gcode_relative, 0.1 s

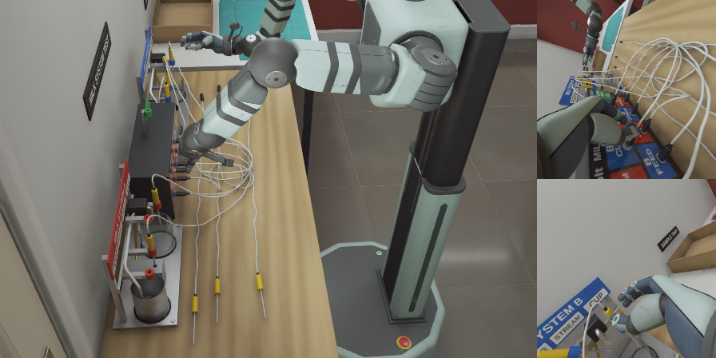R 577 -437 169, 89 46 -2, 46 -89 -1, 21, tips 13 22 104, 20 56 105, 6 56 105, -8 34 55. L 561 48 98, 32 -1 -95, 1 100 -1, 0, tips 16 -33 105, 14 -43 105, 6 -37 53, -8 -32 49. Base. Camera 437 1112 1039, -6 -73 -68, -100 7 1

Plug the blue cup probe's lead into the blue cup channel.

T1 G91 G1 X0.0 Y0.0 Z0.0 A0.0 B0.0 C0.0 S21.7
T2 G91 G1 X2.5 Y0.4 Z0.1
T2 M100 (thumb) 0.3 1.4 0.2
